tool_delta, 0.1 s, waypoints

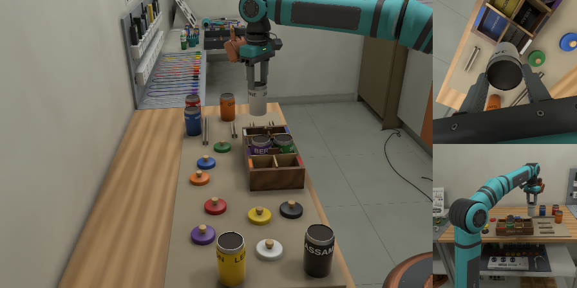R 105 392 1125, 0 100 1, -70 0 -72, 50. Camera 1466, -2 47 88, 100 5 0

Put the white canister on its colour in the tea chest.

R516528500499500500490
